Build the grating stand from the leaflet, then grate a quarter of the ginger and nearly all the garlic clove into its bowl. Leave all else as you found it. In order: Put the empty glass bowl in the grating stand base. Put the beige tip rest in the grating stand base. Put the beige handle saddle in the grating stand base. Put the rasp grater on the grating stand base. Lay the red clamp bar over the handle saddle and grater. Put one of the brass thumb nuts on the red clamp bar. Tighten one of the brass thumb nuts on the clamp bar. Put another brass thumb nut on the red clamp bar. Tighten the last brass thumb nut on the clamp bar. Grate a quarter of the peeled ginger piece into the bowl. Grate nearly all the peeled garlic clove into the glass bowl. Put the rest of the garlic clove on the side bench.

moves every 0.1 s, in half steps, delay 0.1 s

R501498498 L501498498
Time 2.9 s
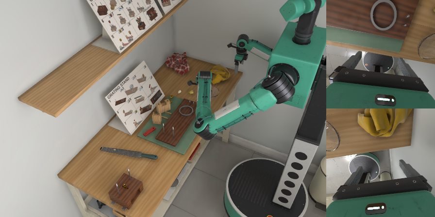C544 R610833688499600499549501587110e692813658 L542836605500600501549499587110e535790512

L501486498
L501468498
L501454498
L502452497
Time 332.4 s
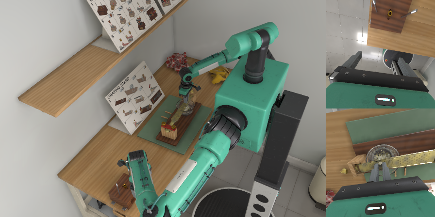C544 R513843617499600499454499411012e602764644 L454822452500600501550499586110e480738366

R477506454
R495510484
R509508509
R515506519
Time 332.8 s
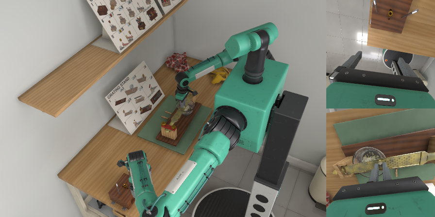C544 R508843609499600500454500411013e595767642 L454822451500600501550499586110e480738366

R517506527
R518506530
R519506533
R520504531
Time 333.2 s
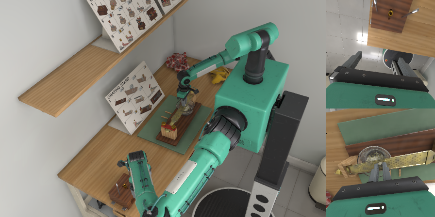C544 R511843613499600499454499411013e597766643 L454822451500600501550499586110e480739366

R520504531
R518504530
R518506530
R518504530
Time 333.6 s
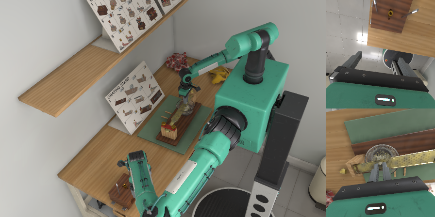C544 R514843619499600499454499411013e601764644 L454822451500600501550499586110e480739366

R518504530
R517506527
R513506518
hold
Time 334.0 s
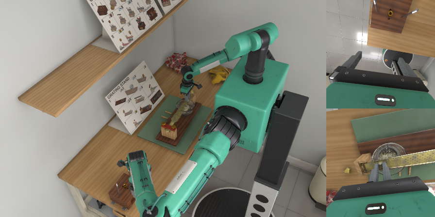C544 R516843624499600499454499411013e605762645 L454822451500600501550499586110e480739366

R504504505
hold
hold
hold
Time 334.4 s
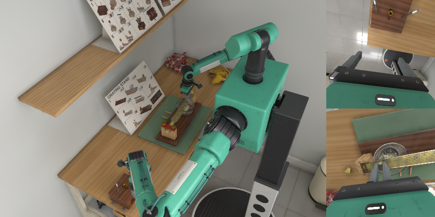C544 R517843624499600499454499411013e605762645 L454822451500600501550499586110e480739366

hold
hold
hold
R504502502
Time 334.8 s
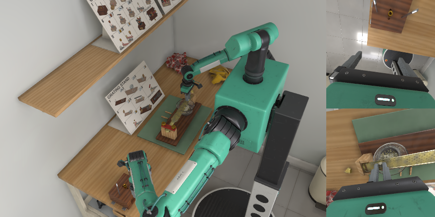C544 R517843625499600499454499411013e605762645 L454822451500600501550499586110e480739366

R504500502500500500507
hold
hold
hold
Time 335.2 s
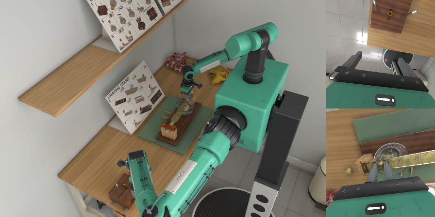C544 R517844625500600499454499411020e606762645 L454822451500600501550499586110e480739366

hold
hold
R501500498
R501502498
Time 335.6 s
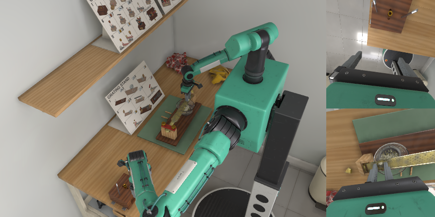C544 R517844625499600499454499411020e606762645 L454822451500600501550499586110e480738366

R501502498500500500492
hold
hold
hold
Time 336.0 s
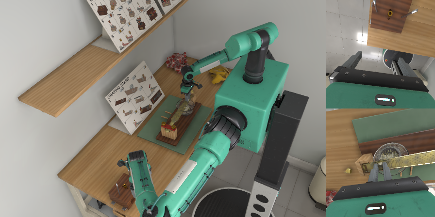C544 R517844625500600499454499411015e605762645 L454822451500600501550499586110e480738366

hold
hold
hold
hold
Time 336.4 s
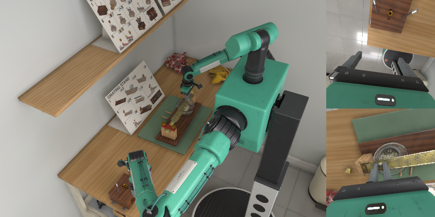C544 R517844625500600499454499411015e605762645 L454822451500600501550499586110e480738366

R502498501502500501510
R502498501502500501507
hold
hold
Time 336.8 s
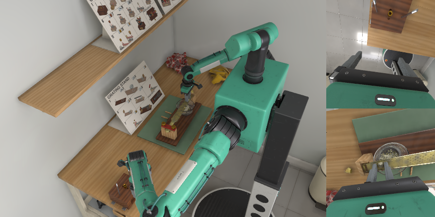C544 R517844625499600500454500411022e605762645 L454822451500600501550499586110e480739366

R503498499
R506498497
R510498494
R509498496
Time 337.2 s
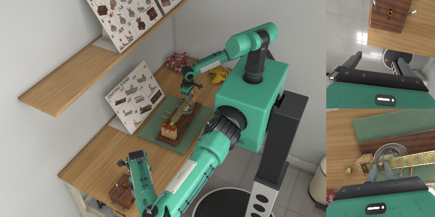C544 R517844624499600500454500411022e606762645 L454822451500600501550499586110e480738366

hold
hold
R502498501500500500489
hold
hold
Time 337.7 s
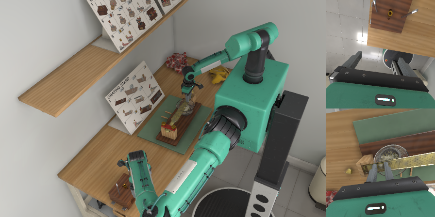C544 R518844624499600500454500411022e606762645 L454822451500600501550499586110e480738366

hold
hold
hold
hold
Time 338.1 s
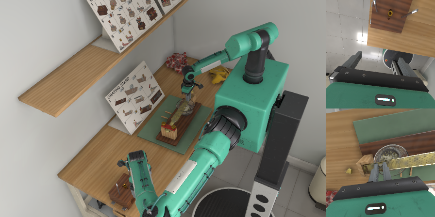C544 R518843624499600500454500411013e606761645 L454822451500600501550499586110e480738366

R503500499500500500507
hold
hold
hold
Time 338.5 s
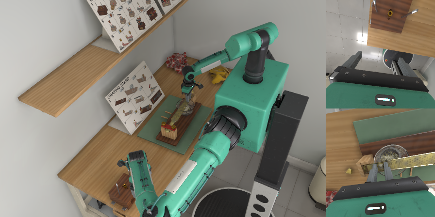C544 R518844624499600500454500411020e606762645 L454822451500600501550499586110e480739366

hold
R500500500
hold
R500500500
R502500501500500500491
hold
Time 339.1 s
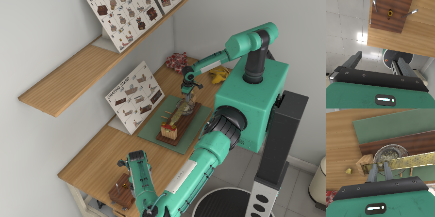C544 R518844624499600500454500411020e606762645 L454822451500600501550499586110e480738366

hold
hold
hold
hold
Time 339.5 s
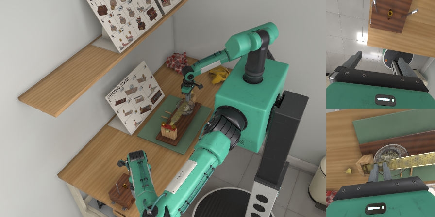C544 R518844624499600500454500411015e606762645 L454822451500600501550499586110e480738366

R503496499
R498494495
R483494468
R466498441
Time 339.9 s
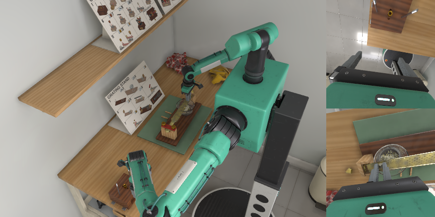C544 R518843624499600500454500411012e606762645 L454822451500600501550499586110e480738366

R466500441
R483500468
hold
hold
